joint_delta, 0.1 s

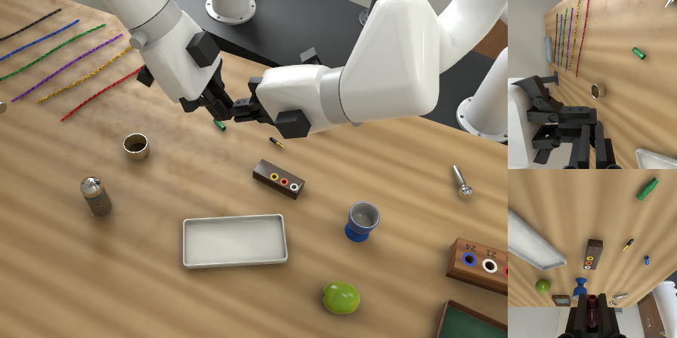R joints 48 5 -31 117 43 61 75, 495 -66 168, -10 56 -82, -98 -18 0, 11. L joints 32 1 -3 129 81 41 158, 486 -19 176, 15 -81 -57, -11 55 -82, 5. Camera 904 228 759, -48 -26 -84, -52 85 3

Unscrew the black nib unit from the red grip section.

R500500500500500500500490 L500501500498500499515495
